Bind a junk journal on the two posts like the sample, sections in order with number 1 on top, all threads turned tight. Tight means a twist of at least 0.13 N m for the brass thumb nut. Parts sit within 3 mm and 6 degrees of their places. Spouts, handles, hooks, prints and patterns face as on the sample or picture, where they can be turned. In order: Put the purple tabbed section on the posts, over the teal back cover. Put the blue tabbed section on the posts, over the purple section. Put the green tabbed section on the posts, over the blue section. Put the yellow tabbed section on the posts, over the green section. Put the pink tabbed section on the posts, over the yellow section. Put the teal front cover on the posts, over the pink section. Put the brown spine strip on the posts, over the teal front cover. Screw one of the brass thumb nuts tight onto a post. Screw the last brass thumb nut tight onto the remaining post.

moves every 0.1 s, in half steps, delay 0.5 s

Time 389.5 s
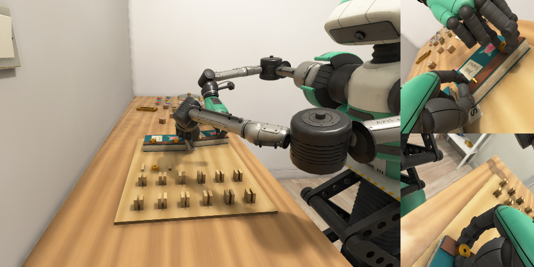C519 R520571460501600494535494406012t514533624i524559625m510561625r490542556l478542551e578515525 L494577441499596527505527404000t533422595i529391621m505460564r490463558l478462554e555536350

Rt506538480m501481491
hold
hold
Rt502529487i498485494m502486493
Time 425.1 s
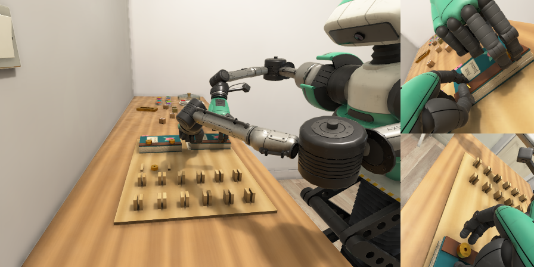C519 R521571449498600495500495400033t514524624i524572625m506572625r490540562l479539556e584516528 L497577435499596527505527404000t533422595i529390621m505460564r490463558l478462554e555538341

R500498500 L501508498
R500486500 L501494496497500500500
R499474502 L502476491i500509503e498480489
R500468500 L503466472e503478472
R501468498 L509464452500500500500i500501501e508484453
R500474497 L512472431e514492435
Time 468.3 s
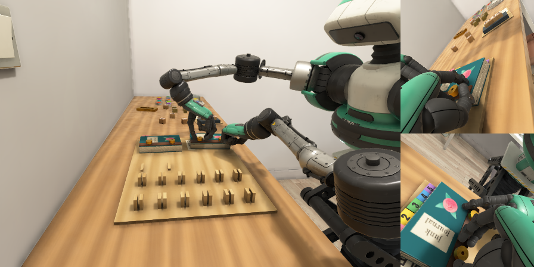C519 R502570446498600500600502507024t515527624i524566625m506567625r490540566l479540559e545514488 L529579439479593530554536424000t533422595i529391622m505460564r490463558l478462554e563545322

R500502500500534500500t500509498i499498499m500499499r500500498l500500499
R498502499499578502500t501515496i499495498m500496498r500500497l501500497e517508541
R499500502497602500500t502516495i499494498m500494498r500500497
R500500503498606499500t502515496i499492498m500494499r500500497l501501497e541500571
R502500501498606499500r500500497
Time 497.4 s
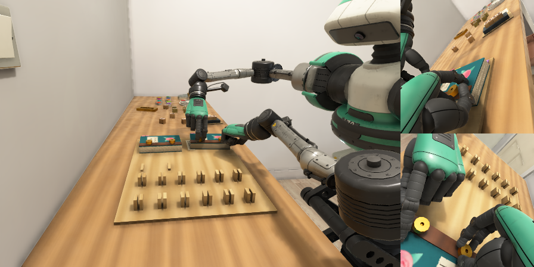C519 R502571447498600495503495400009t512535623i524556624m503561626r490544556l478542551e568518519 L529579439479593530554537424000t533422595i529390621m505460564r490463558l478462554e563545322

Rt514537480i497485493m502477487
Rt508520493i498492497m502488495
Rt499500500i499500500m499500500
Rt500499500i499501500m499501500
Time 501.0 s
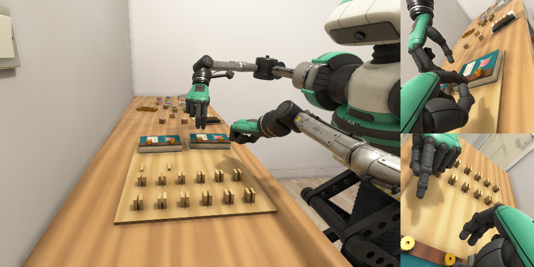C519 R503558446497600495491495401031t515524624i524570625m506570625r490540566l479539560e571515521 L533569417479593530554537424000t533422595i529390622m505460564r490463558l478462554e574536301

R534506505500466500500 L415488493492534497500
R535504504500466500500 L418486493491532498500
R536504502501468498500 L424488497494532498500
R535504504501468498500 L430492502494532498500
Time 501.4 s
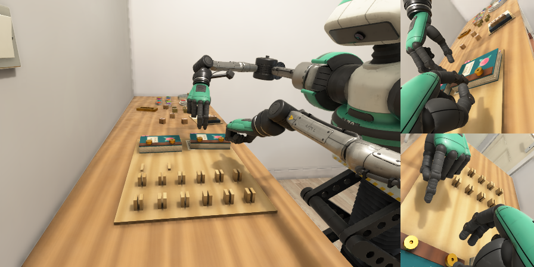C519 R505559446498600495498495400031t515524624i524570625m506570625r490540566l479539560e571515521 L528569417482594529549535420000t533422595i529390622m505460564r490463558l478462554e573533302

R533506503501468498500 L437494507496528499500
R529510502500472500500 L451498518496520499500
R526516502498478499500 L465502529497512500500
R518526503500486497500e498500499 L478504539497506500500
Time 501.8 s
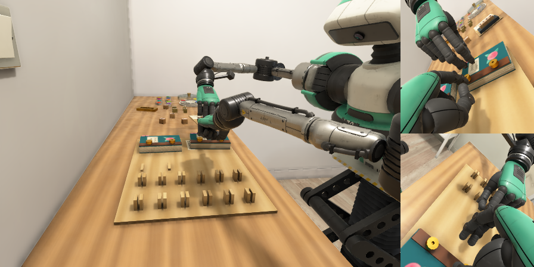C519 R512560447499600495523495403031t515524624i524570625m506570625r490540566l479539560e572516521 L510566415491596527528528408000t533422595i529390622m505460564r490463558l478462554e566526309

R507532500501492498500 L485506546499502502500
R501520498 L490508550e488496546
R502508501500500500500 L491512548e489496544
L493512545
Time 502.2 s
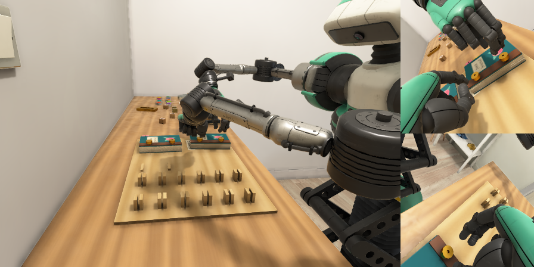C519 R519562448500600495544496410031t515524624i524570625m506570625r490540566l479539560e571517521 L498565418497597525511525404000t533422595i529390622m505460564r490463558l478462554e559530323

L494514544
L493520535
L496524525500500500500
L499516512
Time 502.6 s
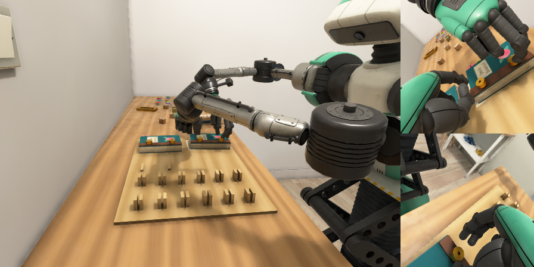C519 R520567448501600496549496413031t515524624i524570625m506570625r490540566l479539560e571518520 L495567428498597524509525403000t533422595i529390622m505460564r490463558l478462554e556530334

hold
L500498500
hold
hold
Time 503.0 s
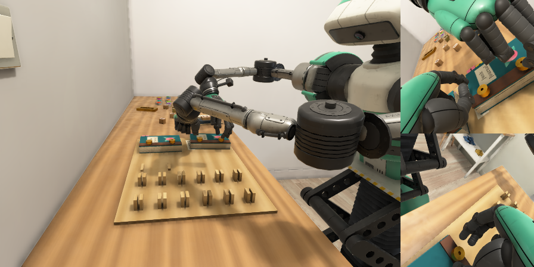C519 R521567448501600495549496413031t515524624i524570625m506570625r490540566l479539560e571518521 L493571436498597524509524403000t533422595i529390622m505460564r490463558l478462554e554531343

hold
hold
R501498498
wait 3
R500508500 L494506498503512500500
R501516498 L490512497504526501500e499504544
R502518501 L490516500506526499500e499498554
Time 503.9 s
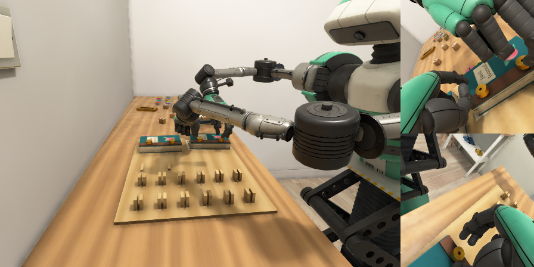C519 R521567448501600495549496413031t515524624i524570625m506570625r490540566l479539560e571518521 L493572437498597524509525403000t533422595i529390622m505460564r490463558l478462554e554532345

R502516501 L490512500504522501500e502496554
R502510501 L493512500503516500500
L497512500503510500500
R500500500 L500512500
L501512498500502500500
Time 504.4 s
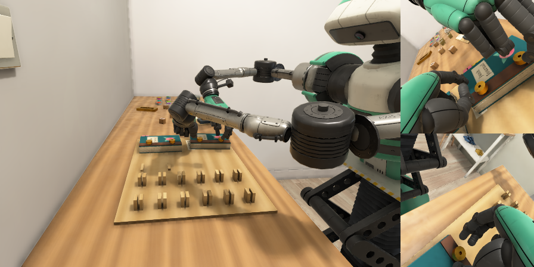C519 R521568448501600496549496413031t515524624i524570625m506570625r490540566l479539560e571518521 L492574437500597526500526403000t533422595i529390622m505460564r490463558l478462554e554533350

L501512498i500501500
L500514500i500502500
hold
Li501504501
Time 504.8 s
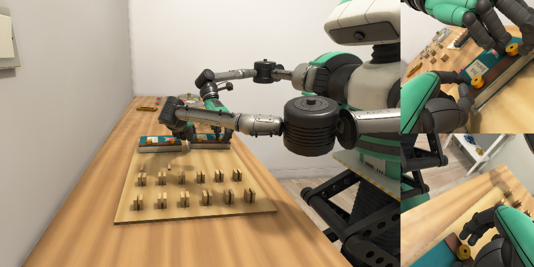C519 R521571448501600495549496413031t515524624i524570625m506570625r490540566l479539560e571519521 L491576437503596529489529405000t533422595i529390622m505460564r490463558l478462554e555533360

hold
hold
Rt500505500i500495500m501495500 L500510500
R499500502 L500512500
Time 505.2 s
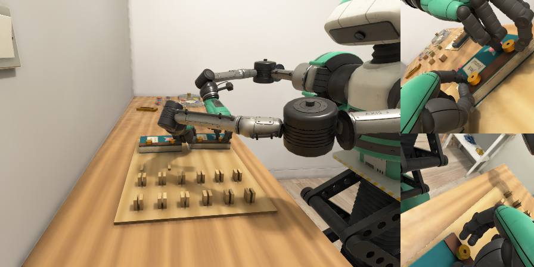C519 R521571448501600496549496413031t515524624i524570625m506570625r490540566l479539560e571519521 L491578437504595530487530406000t533422595i528387620m505460564r490463558l478462554e555533362

Rt500504500i500495500m500495500 L502512501
Rt500504500i500495500m500495500
Rt500504500i500495500m500495500 L500510503i500507503
Rt500504500i500494500m500495500
Rt500499500i500494500m500500499 Li500508504
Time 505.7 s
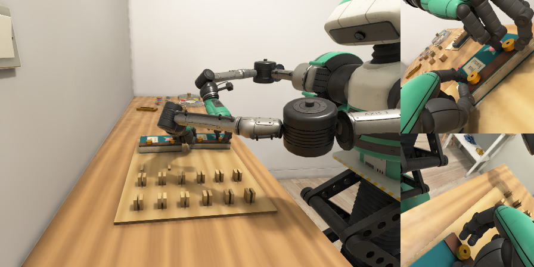C519 R521571448501600496549496413029t515525624i524569625m506569625r490540566l479539560e571519521 L490579437504595531488531406000t533422595i529386619m505460564r490463558l478462554e555534362

Rt500501500i499499500m500498499 Li500509504
Rt501517495i498493497m499491496r500500498l500500499 Li500510504
Rt503529489i497487495m499485494r500500497l500500497 Li500512505
Rt503530487i497486494m499485493r500500497l501500497 Li500512505
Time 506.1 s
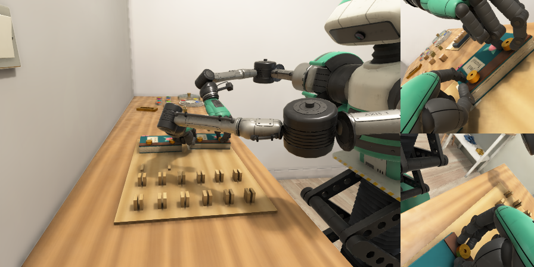C519 R521571448501600496549496413017t515530624i524562626m507563626r490540566l479539560e571519521 L490579437504595531488532406000t533422595i529385618m505460564r490463558l478462554e555534362

Rt503529488i497486494m499484493r500500497 Li500513505
Rt502528488r500500497l501501497 Li500513505
Rr500500497 Li500513505
R497500500500502500500t503533484i498483493m500482491r500500497l500500498
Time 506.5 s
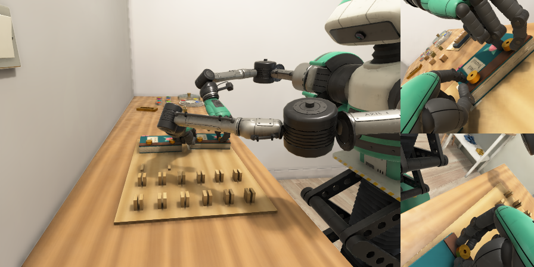C519 R521571448501600496549496413014t515531624i524559626m506561625r490540566l479539560e571519521 L490579437504595532488532406000t533422595i529385619m505460564r490463558l478462554e555534362

R497500500500516500500t503537482i497481492m500480490r500500497l500500498 Li500512504
R498500499500530500500t503535482i496483492l500500498
R500500500500536500500t501530487i496487495m495483492r500501498l500501498
R499500502500534500500t502534484i497485494m494481491
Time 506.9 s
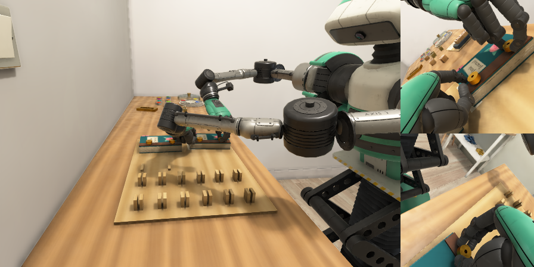C519 R521571448501600496549496413011t516533624i523558625m506561625r490540562l479539556e571519521 L491579437504595532488532406000t533422595i529387621m505460564r490463558l478462554e555534362

R497500500498522499500t506537481i498483493m496479489l500501499 Li499513504
Rt508538480i497483492m499477488r499501499l500501499
Li500513504
Rr499501499 Li500514504
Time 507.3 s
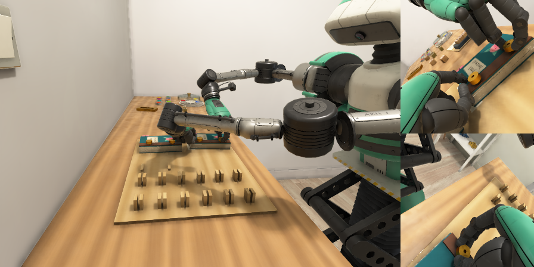C519 R521571448500600496538496408012t516533624i523558625m511561626r491540558l479540553e573519522 L490579437504595532488532406000t533422595i529388621m505460564r490463558l478462554e555534362

R493500500500502503500t509538480r500502499
R494500501500510503500 Li500514503
R494500501500520500500 Li500515503
R497500500500524500500
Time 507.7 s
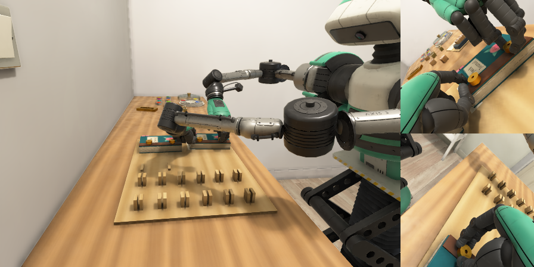C519 R521571448500600495523495403010t512533624i523556625m507562626r490541557l479541551e577519525 L491579437504595532488532406000t533422595i529388621m505460564r490463558l478462554e555534362

R497500500500522500500 Li500516504
R497500500500514500500
Rt512538480m499476487
R494500501
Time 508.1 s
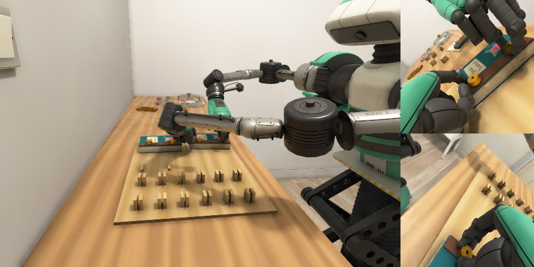C519 R522571448500600495522495403011t511533624i521557625m505562626r490543556l478542551e578519525 L491578437504595532488532406000t533422595i529389621m505460564r490463558l478462554e555534362

R494500501500502500500
R496500502500504500500 Li500516505
R497500500500516500500
R496500499500528500500
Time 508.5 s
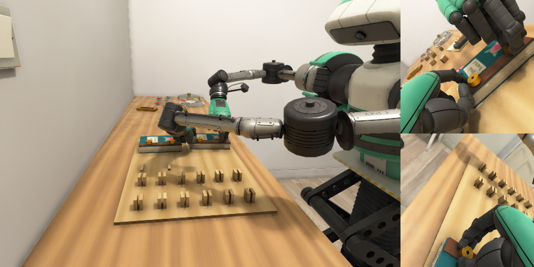C519 R522571448499600495507495400011t510534623i521556624m505562626r490543556l478542551e582520527 L491579438504595532488532406000t533422595i529390620m505460564r490463558l478462554e555534362

R496500499499522502500t513539479i500484493m496475486
hold
Ri498487494
Li499516505
